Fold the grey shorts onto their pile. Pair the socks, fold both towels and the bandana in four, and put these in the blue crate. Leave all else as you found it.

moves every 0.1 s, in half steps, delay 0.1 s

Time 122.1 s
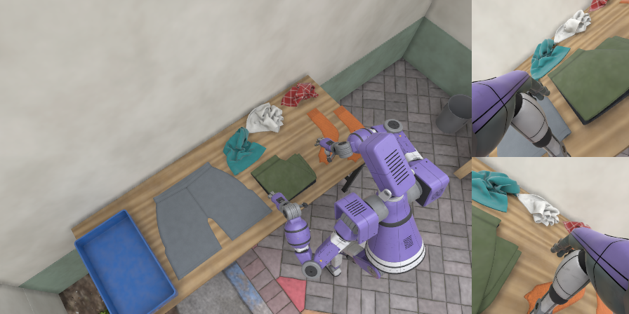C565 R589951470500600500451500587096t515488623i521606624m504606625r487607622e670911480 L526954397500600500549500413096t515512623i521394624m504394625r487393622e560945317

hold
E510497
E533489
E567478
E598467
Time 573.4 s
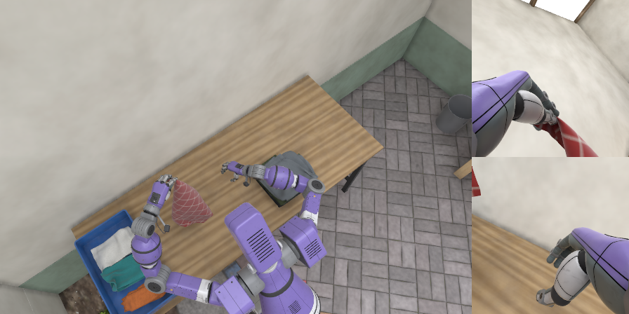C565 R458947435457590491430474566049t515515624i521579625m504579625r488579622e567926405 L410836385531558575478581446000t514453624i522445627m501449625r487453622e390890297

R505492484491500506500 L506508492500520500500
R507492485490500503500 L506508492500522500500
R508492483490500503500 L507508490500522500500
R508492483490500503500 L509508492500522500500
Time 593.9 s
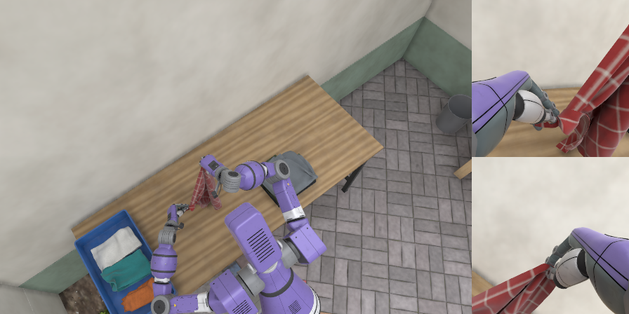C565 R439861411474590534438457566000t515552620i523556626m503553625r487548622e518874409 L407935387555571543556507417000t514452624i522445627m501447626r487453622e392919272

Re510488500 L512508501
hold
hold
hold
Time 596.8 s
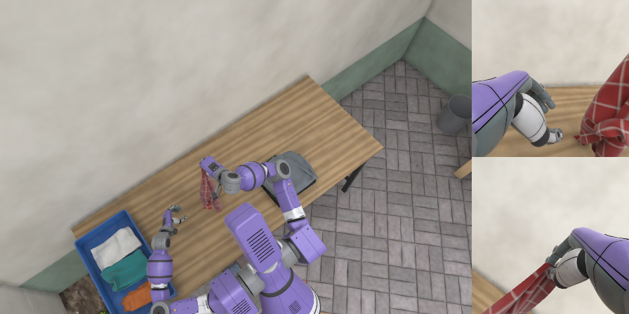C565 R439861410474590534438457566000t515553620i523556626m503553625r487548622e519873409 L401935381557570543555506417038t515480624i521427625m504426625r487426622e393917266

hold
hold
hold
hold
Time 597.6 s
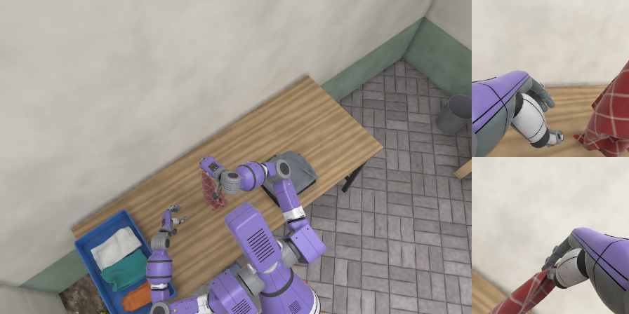C565 R439861410474590534438457566000t515553620i523556626m503553625r487548622e519873409 L400935381557570543555506417041t515481624i521425625m504425625r487424622e393917266

hold
hold
hold
hold
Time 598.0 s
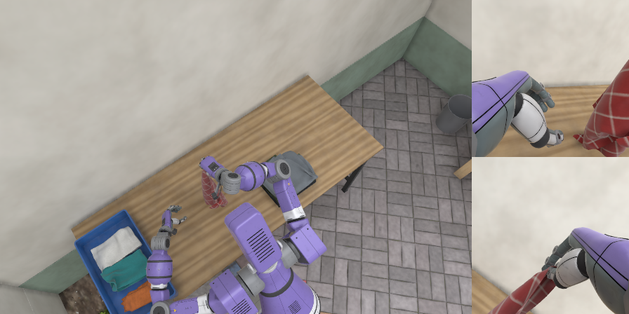C565 R439861410474590534438457566000t515553620i523556626m503553625r487548622e519873409 L400935381557570543555506417041t515481624i521425625m504425625r487424622e393917266

hold
hold
hold
hold
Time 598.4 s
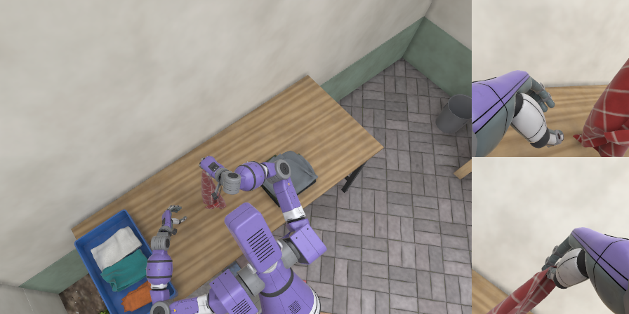C565 R439861410474590534438457566000t515553620i523556626m503553625r487548622e519873409 L400935381557570543555506417041t515481624i521425625m504425625r487424622e393917266

hold
hold
hold
hold
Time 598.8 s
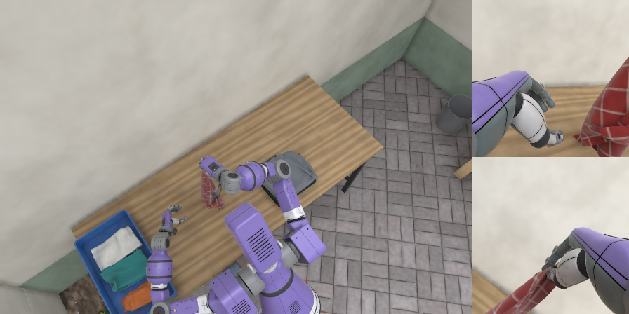C565 R439861410474590534438457566000t515553620i523556626m503553625r487548622e519873409 L400935381557570543555506417041t515481624i521425625m504425625r487424622e393917266

hold
hold
hold
hold
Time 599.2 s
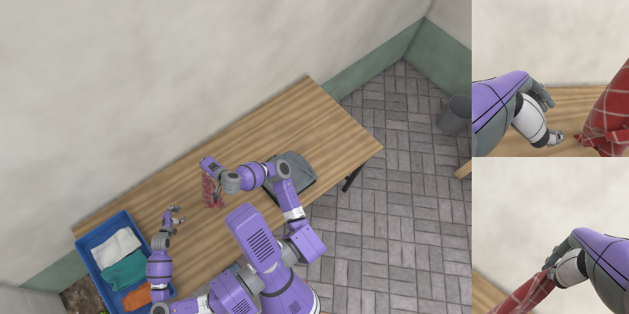C565 R439861410474590534438457566000t515553620i523556626m503553625r487548622e519873409 L400935381557570543555506417041t515481624i521425625m504425625r487424622e393917266

hold
hold
hold
hold
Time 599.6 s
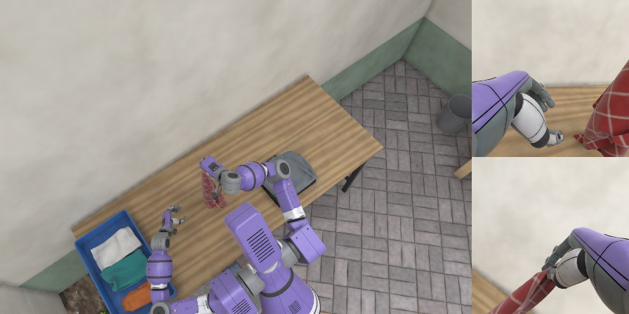C565 R439861410474590534438457566000t515553620i523556626m503553625r487548622e519873409 L400935381557570543555506417041t515481624i521425625m504425625r487424622e393917266

hold
hold
hold
hold
hold
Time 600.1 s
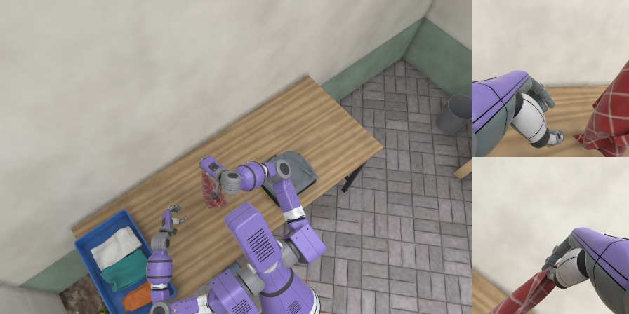C565 R439861410474590534438457566000t515553620i523556626m503553625r487548622e519873409 L400935381557570543555506417041t515481624i521425625m504425625r487424622e393917266

hold
hold
hold
hold
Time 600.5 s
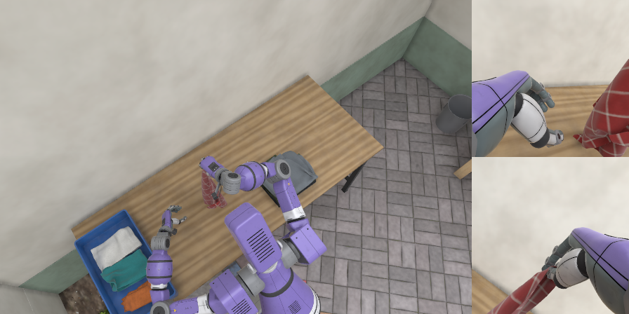C565 R439861410474590534438457566000t515553620i523556626m503553625r487548622e519873409 L400935381557570543555506417041t515481624i521425625m504425625r487424622e393917266

hold
hold
hold
hold
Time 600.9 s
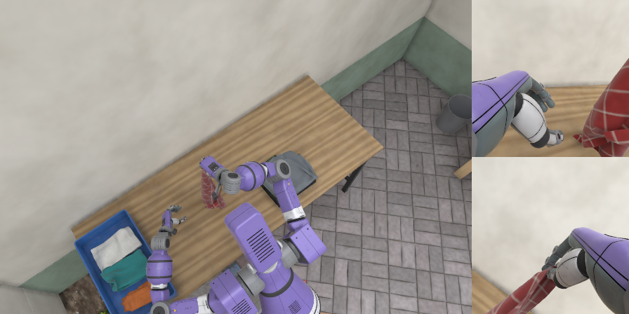C565 R439861410474590534438457566000t515553620i523556626m503553625r487548622e519873409 L400935381557570543555506417041t515481624i521425625m504425625r487424622e393917266

hold
hold
R501494498500496500500
R501488498500490500500 L500502500
R504480501500486500500 L500504500
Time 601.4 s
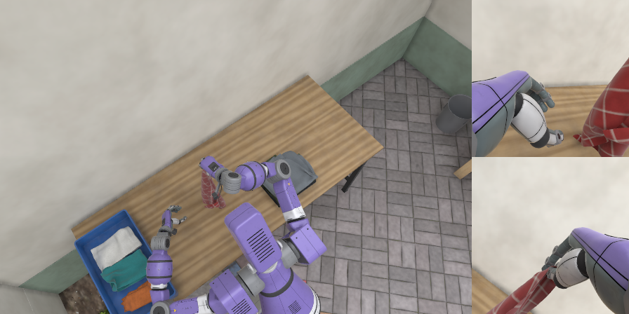C565 R439860410473590534437457565000t515553620i523556626m503553625r487548622e519873409 L400935381557570543555506417041t515481624i521425625m504425625r487424622e393917266

R504476501502482501500 L502504501e498494499
R506476499500480503500 L502504501
R506482499499478502500 L503504500
R504490501500476500500 L504504501
